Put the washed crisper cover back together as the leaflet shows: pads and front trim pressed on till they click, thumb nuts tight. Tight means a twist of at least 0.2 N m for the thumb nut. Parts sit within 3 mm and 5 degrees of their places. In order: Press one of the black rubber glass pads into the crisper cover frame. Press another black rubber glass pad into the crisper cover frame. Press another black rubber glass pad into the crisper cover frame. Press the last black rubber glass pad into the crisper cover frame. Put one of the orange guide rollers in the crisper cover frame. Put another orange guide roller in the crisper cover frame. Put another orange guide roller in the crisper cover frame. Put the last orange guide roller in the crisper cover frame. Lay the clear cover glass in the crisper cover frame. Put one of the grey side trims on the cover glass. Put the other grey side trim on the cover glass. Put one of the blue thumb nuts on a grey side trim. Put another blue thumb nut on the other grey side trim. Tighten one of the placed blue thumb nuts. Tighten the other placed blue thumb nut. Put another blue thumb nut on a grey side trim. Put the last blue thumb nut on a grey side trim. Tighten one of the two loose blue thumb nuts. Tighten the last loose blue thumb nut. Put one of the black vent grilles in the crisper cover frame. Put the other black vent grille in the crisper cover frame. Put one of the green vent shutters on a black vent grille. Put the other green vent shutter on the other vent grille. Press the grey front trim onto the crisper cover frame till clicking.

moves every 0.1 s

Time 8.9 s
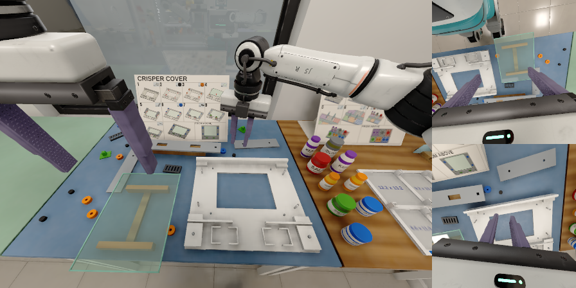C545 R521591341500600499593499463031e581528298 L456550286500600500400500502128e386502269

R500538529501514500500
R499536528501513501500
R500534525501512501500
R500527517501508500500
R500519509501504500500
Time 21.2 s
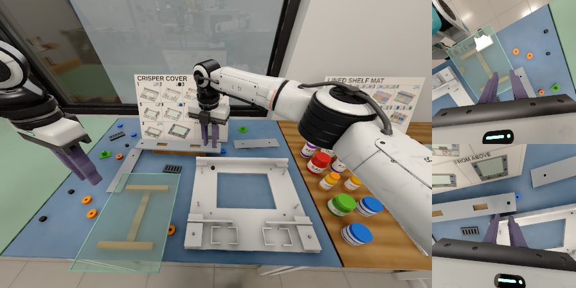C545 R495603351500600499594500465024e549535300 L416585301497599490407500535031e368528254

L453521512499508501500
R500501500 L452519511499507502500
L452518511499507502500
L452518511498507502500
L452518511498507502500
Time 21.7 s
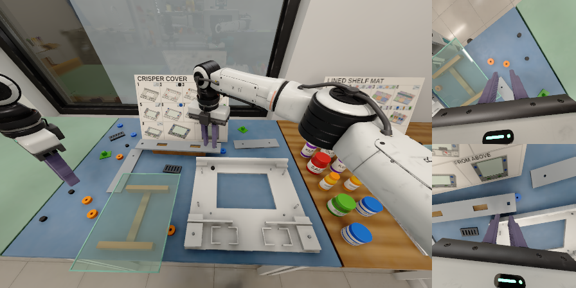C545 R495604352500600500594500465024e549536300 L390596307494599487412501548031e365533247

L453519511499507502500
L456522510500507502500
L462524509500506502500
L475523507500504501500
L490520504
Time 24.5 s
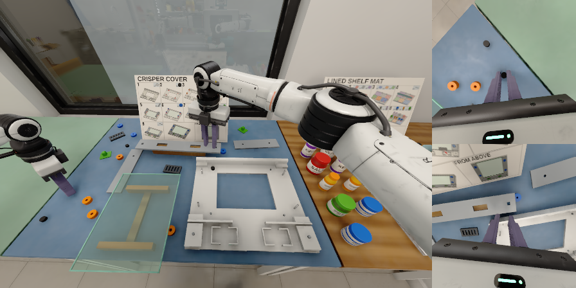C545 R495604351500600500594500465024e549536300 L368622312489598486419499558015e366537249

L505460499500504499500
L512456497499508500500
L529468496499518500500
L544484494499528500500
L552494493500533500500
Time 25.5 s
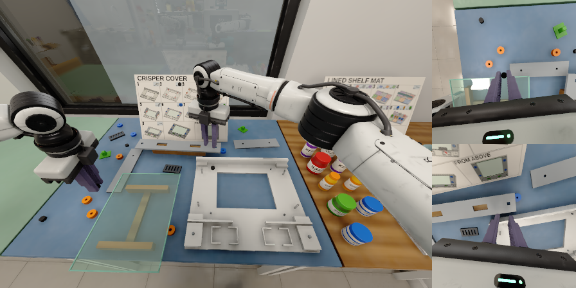C545 R495603351500600500594500465024e549536300 L410603306481598500499500600015e368532254

L555501492500536499500
L556501492500535499500
L556501492499535499500e521492535
L555500492499535499500e526490536
L555500492500535500500
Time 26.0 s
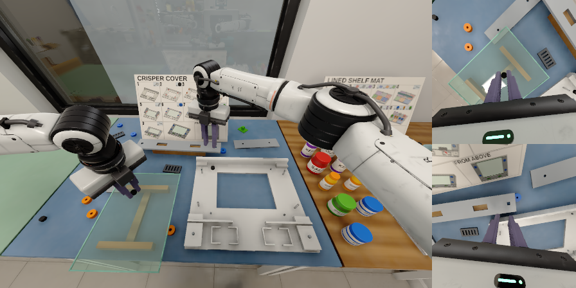C545 R495603351500600500594500465024e549536300 L440604301485598511562500578015e379528273

L555501492500535499500
L555501492499535499500
L555500492499536499500
L555500493500535499500e541495528
L555500493500535499500
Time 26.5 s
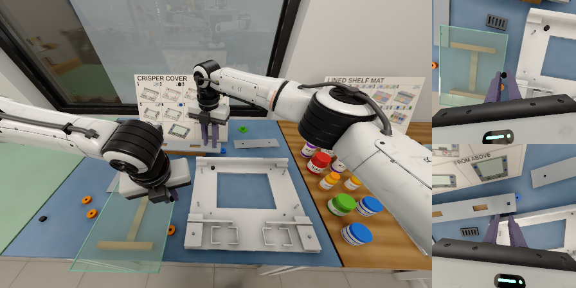C545 R495603351500600500594500465024e549536300 L468604297494598517596501527015e400526292

L554501493500535499500
L552505492500534499500
L541520494500527499500
L528534496500518499500
L514534499500509499500
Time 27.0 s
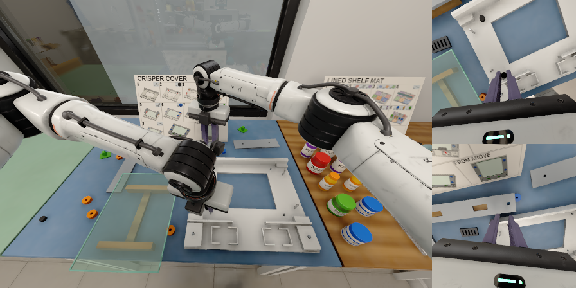C545 R495603351500600500594500465024e549536300 L495612293505598517594501467015e421531301

L504526500
L499514500
L499505500
hold
hold
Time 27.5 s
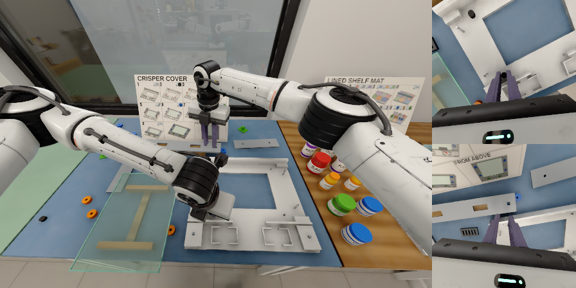C545 R495603352500600500594500465024e549536300 L496619293506598517594500465015e422536302

L499503501
L499507501
L500508500499500500500
L500507500
L500505501
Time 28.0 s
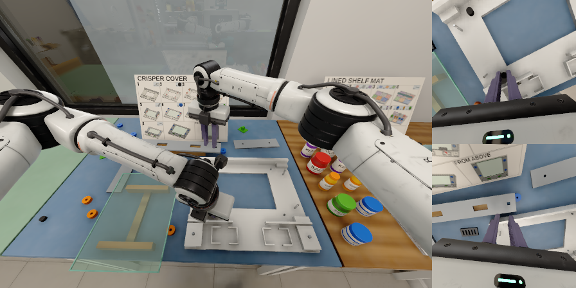C545 R495603352500600500594500465024e549536300 L496622293506599516594500465015e422537302

L500505501500500500500
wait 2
L500503500
L500501501500500500514
L500501501500500500509
hold
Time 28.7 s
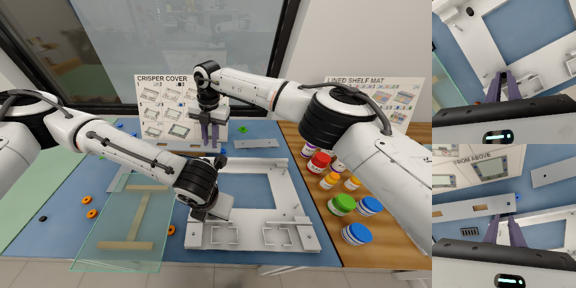C545 R495603352500600500594500465024e549536300 L496622293506599516594500465015e422537302

hold
hold
hold
hold
hold
R508497493
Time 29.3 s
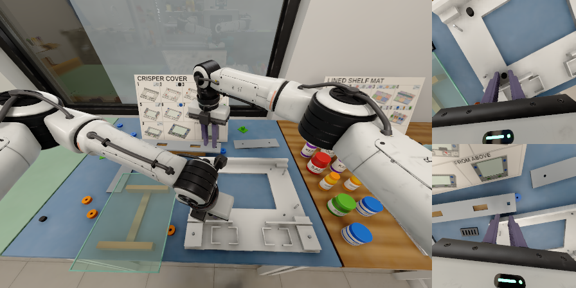C545 R495603351500600500594500465024e549536300 L496622293506598516594500465024e422537302

R518494484
R529491476
R535489470
R538488467
R539488466 L500498500
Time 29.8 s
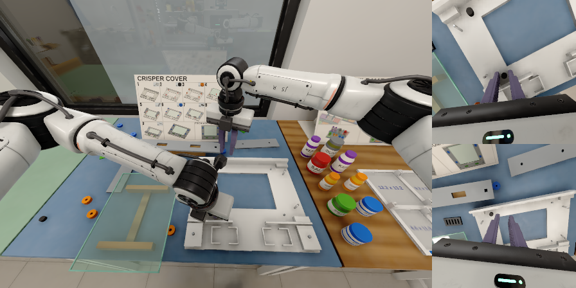C545 R512598336500600501594500465024e575532299 L496622293506598516594500465024e422537302

R539488466e548490486 L500488499
R539488466 L499477500
R539487466 L493467505501498500500
R539488466 L485462511501495500500e481473492
R539488466 L474472520502490500500
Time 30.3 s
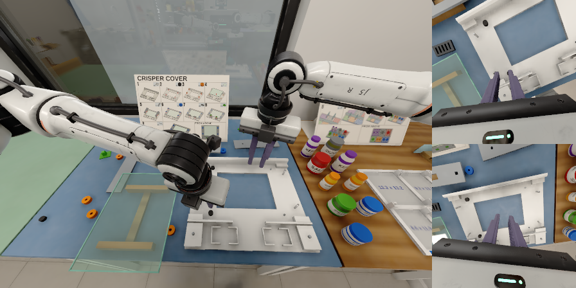C545 R534591318500600501594501465024e601528289 L492606297506598518595500470024e417528300

R538488466 L465487527503487499507
R538487466 L460497530503485499500
R539487466 L458500531504485500500
R539488467 L458500531504485501500
R536489469 L459500531504485501500
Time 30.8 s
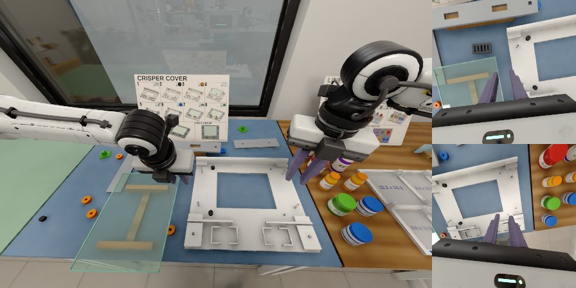C545 R555584300500600501594501465024e621528271 L469604314501597526600500498031e396527290

R528491475 L459500531504485501500
R519494483e514499478 L458500531504485501500
R510497492e506497489 L458500531505485501500
L459500531505485501500
L459500532504485501500e488500488
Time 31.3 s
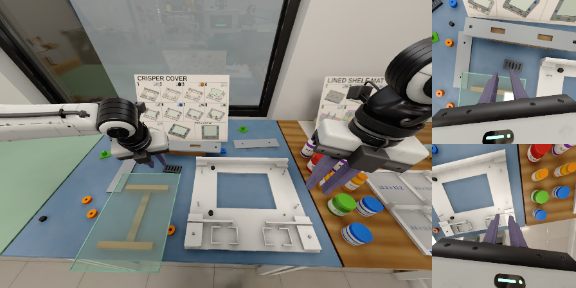C545 R562582293500600500594500465024e628528260 L447605331492594532597500526031e385529280

R500500500 L459500532504485502500
L459500531504485502500
L459500530504485502500
L459500531504485502500
L459500531504485502500
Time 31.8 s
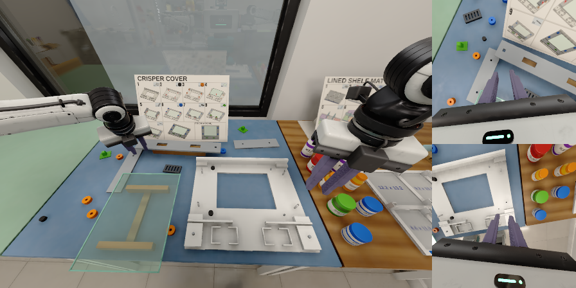C545 R562582293500600500594500465024e628528261 L423605348479592534585500553031e382531277

L459500531504486503500
L460499531504486503500e506500507
L460499531504485503500e508497508
L460500531504485503500
L461503530503486503500
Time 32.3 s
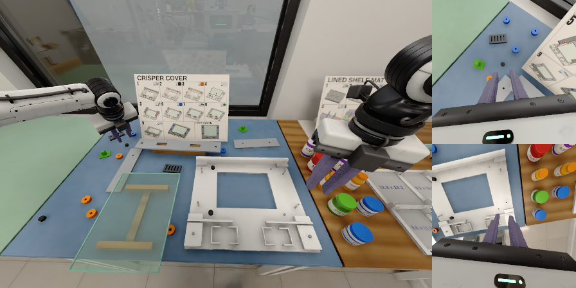C545 R562582293500600500594500465024e628528261 L401604365465588531567500574031e385530280

L465507527502488503500
L477512518502492503500
L489515509502496502500
L496510504
hold
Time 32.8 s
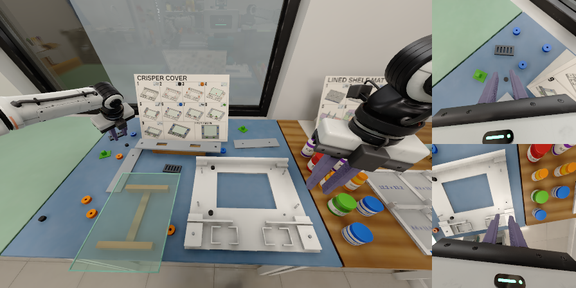C545 R562582293500600500594500465024e628527261 L392610372459587529558500581031e390534285

L501500500500500500500
hold
hold
L502510500
L502520500
L501523500
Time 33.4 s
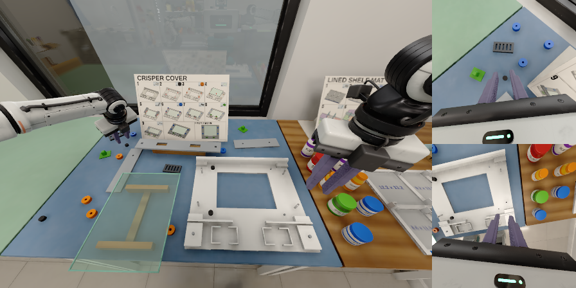C545 R562582293500600500594500465024e628528261 L392615372459587529558500581031e391536286

L500521500501500500500
L501517500
L501513500
hold
L500502500
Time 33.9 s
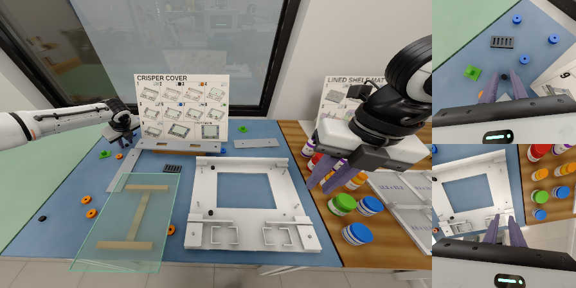C545 R562582293500600500594500465024e628527261 L393622372459586529558500581031e392540287

L500500500
L500500500500500500469
hold
hold
hold
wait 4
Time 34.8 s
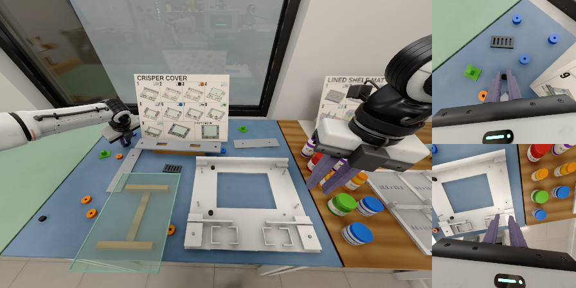C545 R562582293500600500594500465024e628527261 L393622372459586529558500581015e392540287

L500488500
L500474500e497486499
L502460499500498500500e497480497
L507455497499495500500e502481501
L523467493499485499500e517486513
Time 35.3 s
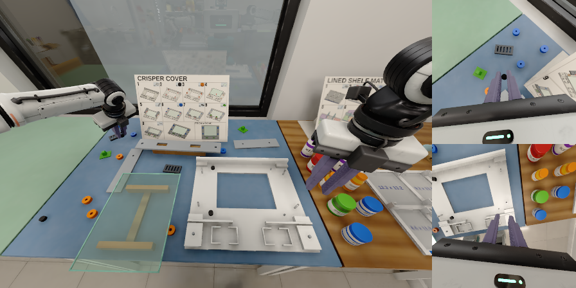C545 R562582293500600500594500465024e628528261 L395605371458587527553499585015e391534286

L540483488498474498500e534492524
L549494485498468498500e544499528
L552499484499467497500e546505526
L552501484500466497500e547505521
L551501484500466497500
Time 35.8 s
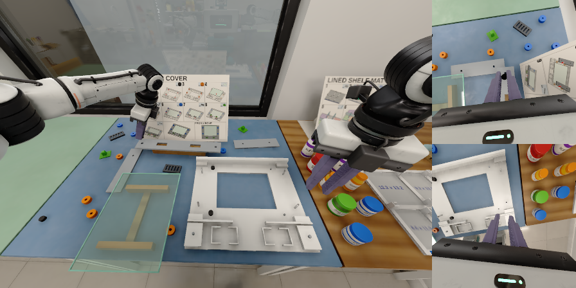C545 R562582293500600500594500465024e628527261 L422602363455589498494499600015e413532299

L551500484500467497500
L552500484500467497500
L552501484501467497500
L552501484502467498500
L551500484502467498500
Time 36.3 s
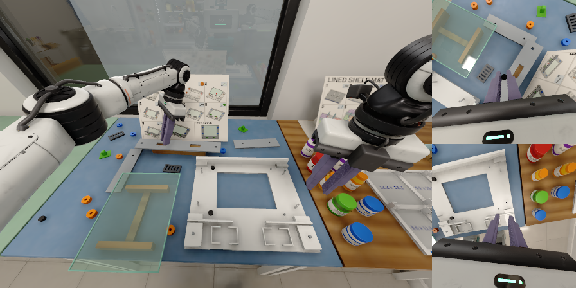C545 R562582293500600500594500465024e628527261 L451602354469592475436499577015e437537304

L551500485502467498500
L551501485502466498500e523501498
L551501484502466498500e513500499
L551500484503467498500
L552500485503467498500
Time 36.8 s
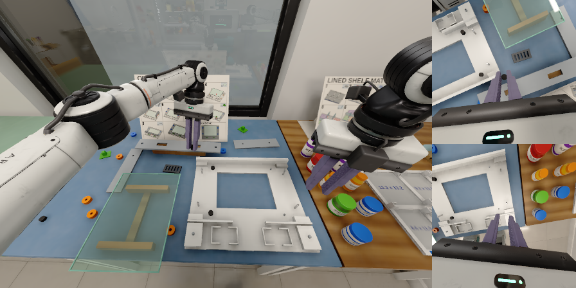C545 R562582293500600500594500465024e628528261 L480603345491594467403499524015e447539303

L551499485503466499500
L551500484503466499500
L551500484503466499500e494503501
L552500485502466500500e500501499
L552500485502466500500e504503500
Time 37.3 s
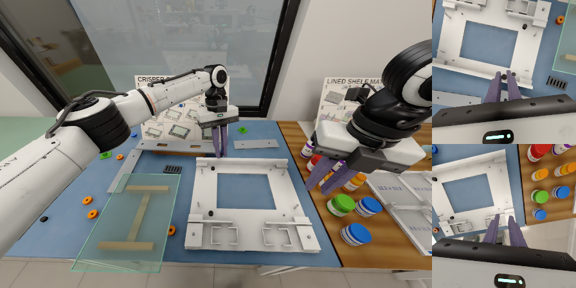C545 R562583293500600500594500465024e628528261 L508604337511596473408499461015e446541303

L552501486502466500500e507503500
L552500489500466499500
L553499493498466497500
L554500498496466494500
L554500503496467492500
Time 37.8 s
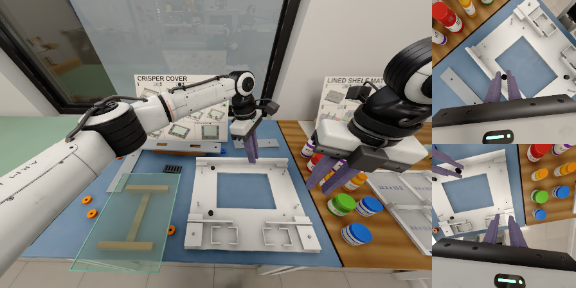C545 R562582293500600500594500465024e628528261 L538603332530594482450500413015e454543302

L553501506496468489500e512507497
L550504508497469488500
L537519508498477490500
L522535505499486494500
L509536504500493497500
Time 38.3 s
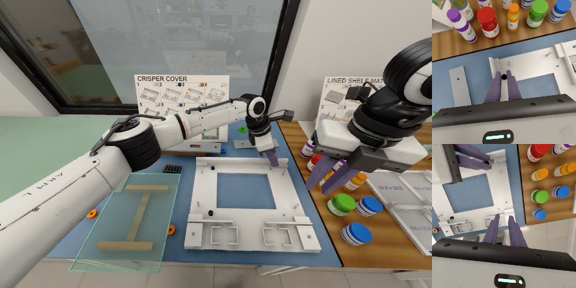C545 R562582293500600500594500465024e628528261 L558613335549587494490499401015e460551300

L502527502
L499514500
hold
hold
hold
L499504500
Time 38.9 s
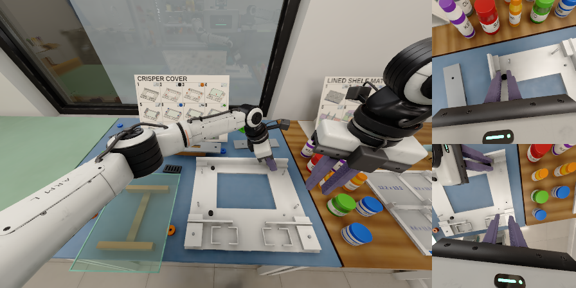C545 R562582293500600500594500465024e628528261 L558618335550587495491500400015e461555299

L499508500
L499510500
L500509500
hold
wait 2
L499503500
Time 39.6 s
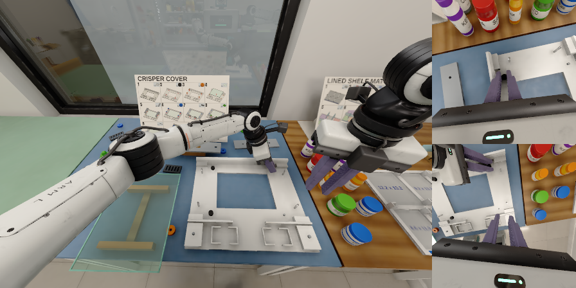C545 R562582293500600500594500465024e628528261 L558621336550586495491500400015e461557298

L499501500500500501514
L500501500500500501504
hold
hold
hold
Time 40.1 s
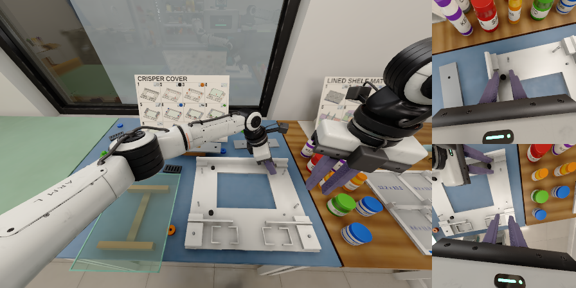C545 R562582293500600500594500465024e628528261 L558621335549587495491500400022e461557298

hold
L500500500
hold
L500500500
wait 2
R505500506 L500488500
R510500514 L498474500500501500500e494485505
R515500521 L488464498500504499500e482481509
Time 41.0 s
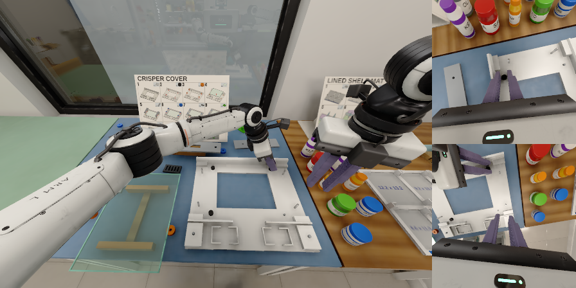C545 R564582296500600500594500465024e628528260 L557616335550587495490500400019e460553299

R518500524 L476463494500508499512
R515500521 L462475491500513499500
R510500514 L452490488499517499500
R505500507 L446498487499519499500
L445500487499519499500e459503499
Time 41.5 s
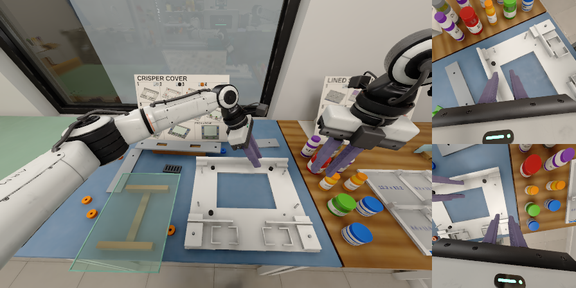C545 R570582305500600500594500465024e628529260 L539605331549586485469501405031e439551302

L446501486498519499500
L446501487498519499500
L446501487498520499500
L446501486498520499500
L446501486499519500500
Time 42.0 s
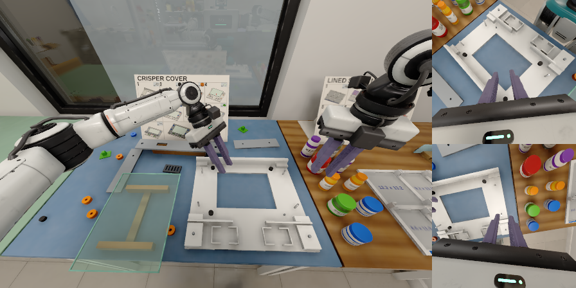C545 R571582305500600500594500465024e628529260 L507605323542584466435501424031e420553299

L445501487499519500500
L445500487498519500500e476496492
L445501487498519500500e478496492
L446501487498519500500e479497491
L446501486498520500500
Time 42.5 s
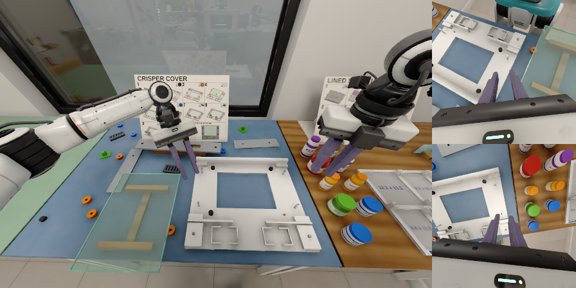C545 R571582305500600500594500465024e628529260 L477605316528583452413501451031e406552294

L446500487498520500500
L445500487498519500500e480487491
L445501487498519500500e479476491
L446500487498519500500e481473491
L446500487498519501500e482475489
